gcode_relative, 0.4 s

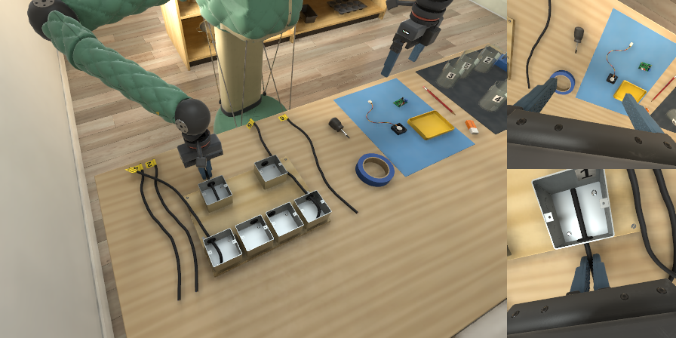R 615 -639 837, 14 -3 -99, -17 -98 0, 7. L 767 -87 1081, 0 0 -100, 0 100 0, 110. Camera 1069 -815 1539, -45 35 -82, 59 81 2

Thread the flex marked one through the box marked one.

T1 G91 G1 X5.6 Y-1.5 Z-3.0 A-0.7 B-4.8 C0.0 S0.3
T2 G91 G1 X-0.2 Y-0.5 Z0.1
